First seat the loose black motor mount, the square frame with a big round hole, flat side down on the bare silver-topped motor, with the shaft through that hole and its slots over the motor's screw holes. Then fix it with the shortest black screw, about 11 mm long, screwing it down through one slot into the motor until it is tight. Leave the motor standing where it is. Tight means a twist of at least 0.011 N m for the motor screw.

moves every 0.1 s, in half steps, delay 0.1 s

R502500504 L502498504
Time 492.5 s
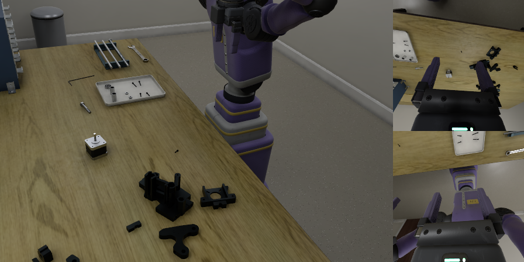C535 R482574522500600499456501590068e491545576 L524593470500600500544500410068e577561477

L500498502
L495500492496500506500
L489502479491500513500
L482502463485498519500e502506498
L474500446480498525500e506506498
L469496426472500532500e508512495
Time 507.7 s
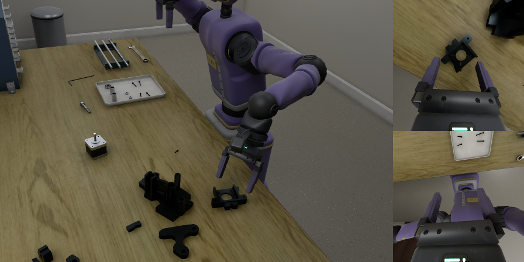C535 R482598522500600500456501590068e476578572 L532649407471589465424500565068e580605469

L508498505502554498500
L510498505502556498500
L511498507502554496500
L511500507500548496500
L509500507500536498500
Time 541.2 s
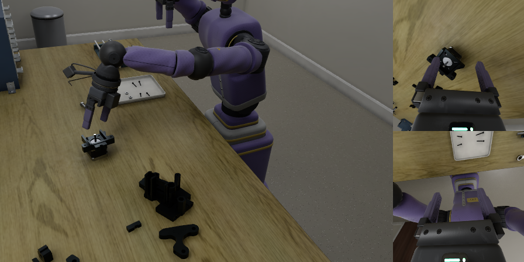C535 R482598522500600500456501590068e476578572 L444642448474595481534527590068e509608478

hold
hold
L504500506
L504502506500498500500
L503514508502490502500
L499526510504484504500
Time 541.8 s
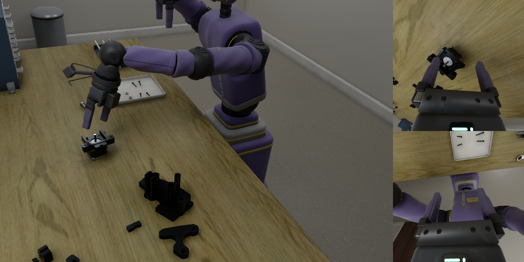C535 R482598523500600500456500590068e476577572 L444642448474595481533527590068e509608478

L501526510502488502500
L505520508
L504514506
L504510506
L504506506
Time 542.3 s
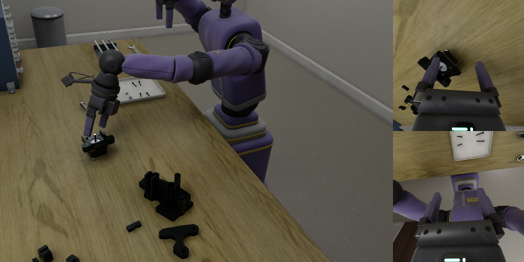C535 R482598523500600500456500590068e476577572 L443648449474595481526526593068e509611477

L506506506
hold
hold
hold
L516506501493532492500
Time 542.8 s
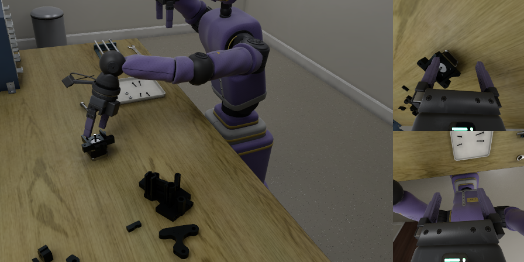C535 R482598523500600500456500590068e476578572 L443649449473594480526527593068e509611477

L528508494485562485500
L529508490483572483500
L527506486483574481500
L525500482481574483500
L521498481481574483500
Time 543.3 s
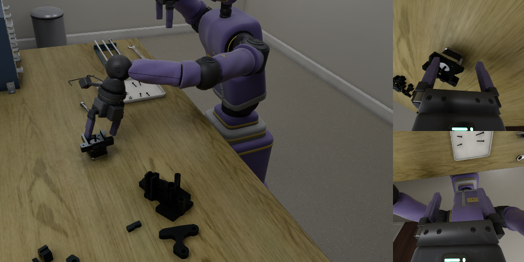C535 R482598523500600500456500590068e476578572 L449650446473594480575533558068e516612472

L517498479481572483500
L513496481481566485500
L509498489487542491500
hold
hold
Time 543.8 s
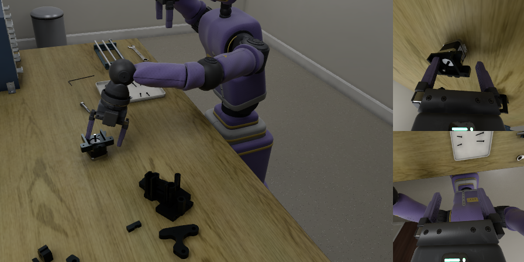C535 R482598523500600500456501590068e476578572 L451649440473594481596529506068e516612472

hold
L504494506
L504490506
L502490506
L503492508502494500500
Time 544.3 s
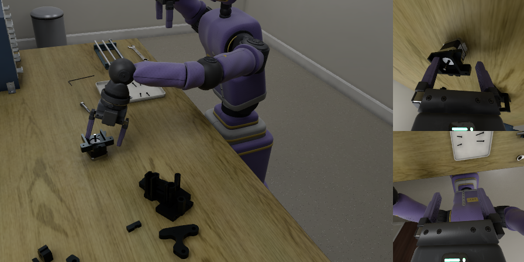C535 R482598522500600500456500590068e476578572 L451649440473594481596528506068e515611472

L501496520511458507500
L496500532521422517500
L488502537525406520500
L480500535527402520500
L476496530527402520500
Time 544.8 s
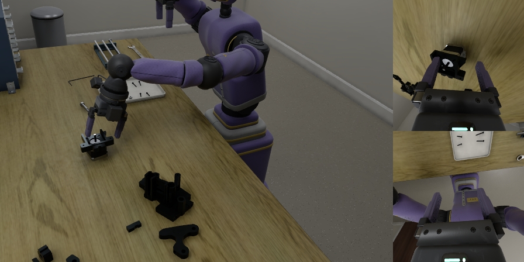C535 R482598523500600500456500590068e476577572 L449648445474595481578533554068e515611472

L475494524525410518500
L487500515515444513500
L501506508
L506506504
L504504504
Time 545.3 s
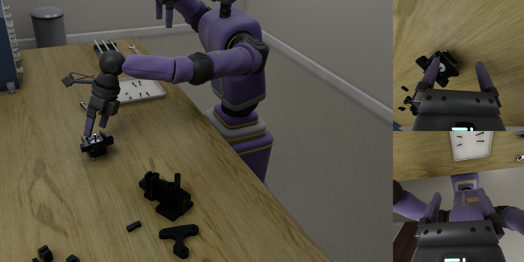C535 R482598523500600500456500590068e476577572 L444649450474595481526526593068e510611477

hold
hold
hold
L518502499489536493500
L529504490479574485500
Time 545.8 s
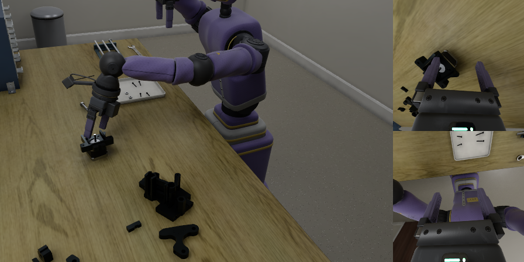C535 R482598523500600500456501590068e476578572 L445649449473594481537529588068e511612475

L531504486477580483500
L527502484479576483500
L523500482479574483500
L519498481479572485500
L515498479479572485500
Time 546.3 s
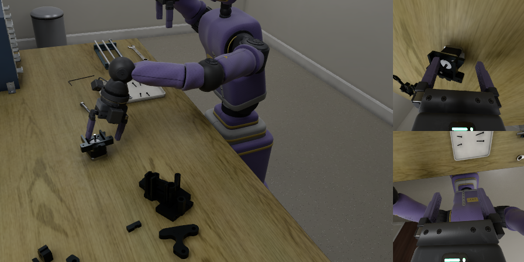C535 R482598523500600500456501590068e476578572 L450650443473594480589533532068e517612471

L511496479481566485500
L505496490487540489500
hold
hold
L504498506500500500500
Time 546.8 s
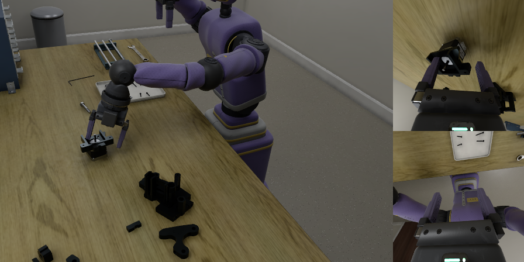C535 R482598523500600500456500590068e476578572 L451649440473594480596527500068e516612472

hold
hold
L500496504
L498494504
L500492506
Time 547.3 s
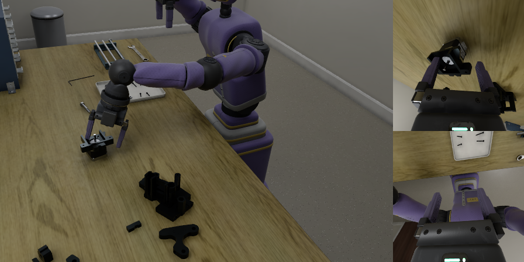C535 R482598523500600500456500590068e476578572 L451649439473594480596527500068e515611472

L505492508502494502500
L501498520511458509500
L496502534521422517500
L491502539527406520500
L484500535527402520500
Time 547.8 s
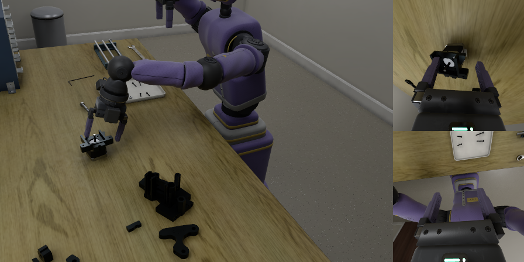C535 R482598523500600500456500590068e476577572 L449649445473594480581533549068e515612472

L478498532527402520500
L476496526525410520500
L487498515515444513500
L498502506
L504504504
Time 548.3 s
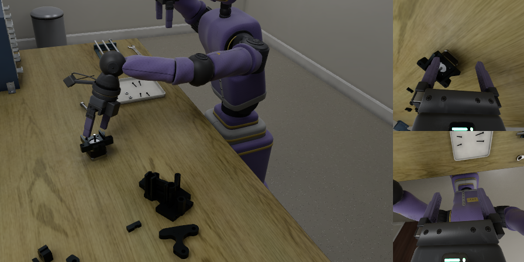C535 R482598523500600500456500590068e476577572 L443649449474594480531528591068e510612477

hold
L506500506
hold
hold
L512502501494524494500
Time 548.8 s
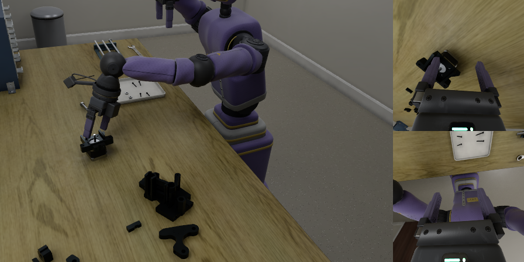C535 R482598523500600500456500590068e476577572 L444649449473594480532528591068e510612476

L522502495487550489500
L525504490483562487500
L525504488481566487500
L523500484481568485500
L519498483481568483500
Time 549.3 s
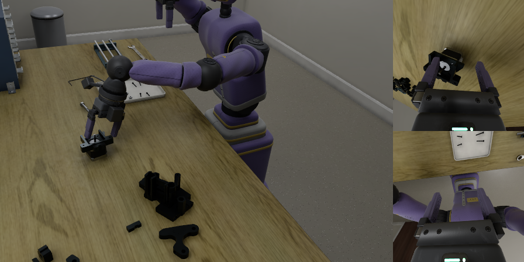C535 R482598522500600500456500590068e476578572 L449650445473594480578534553068e516612472

L517498481481568485500
L513498483481562487500
L507498489487538491500
L504498500
hold
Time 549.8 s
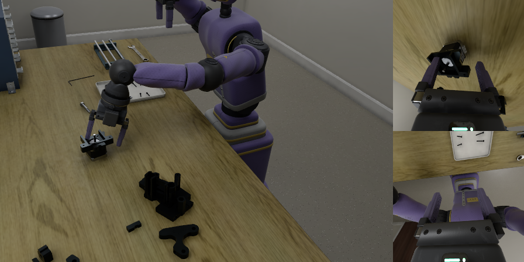C535 R482598523500600500456501590068e476578572 L451650441473594480595530511068e516612471

L504500506500500500500
hold
hold
L502496504
L502492504
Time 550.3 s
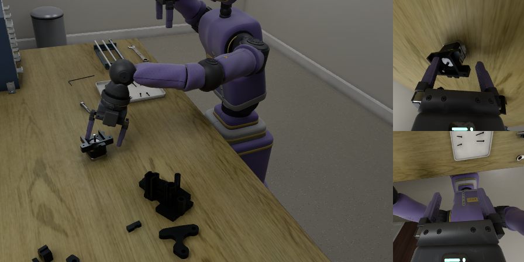C535 R482598523500600500456500590068e476578572 L451650441473594480595530511068e516612472

L502490504
L504490506502494500500
L501496518511462507500
L494502530519430515500
L488502535523416519500
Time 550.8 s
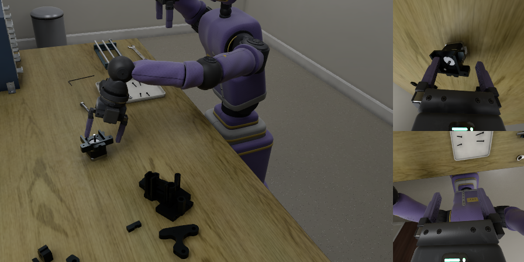C535 R482598523500600500456500590068e476577572 L449649443473594480586532539068e515612472

L484498533523412519500
L480496527523414519500
L479496521523420519500
L489500515515450511500
L499504508504482504500
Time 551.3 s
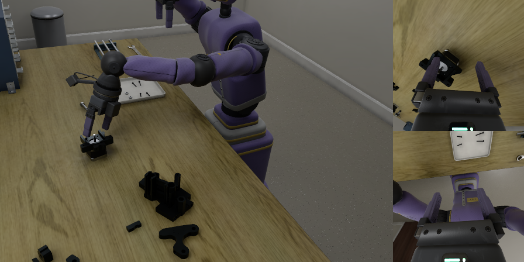C535 R482598523500600500456500590068e476577572 L444649449474594481533528590068e510611476

L504504504
L506504504
hold
hold
L514502501492528495500
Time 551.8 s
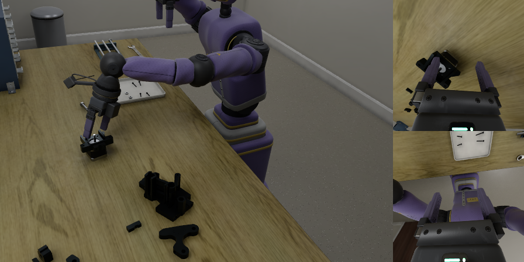C535 R482598523500600500456500590068e476577572 L444649449473594480532528591068e510612476

L524504494485554489500
L525504490483562487500
L523502488483564485500
L521500487483564485500
L519498485481564485500
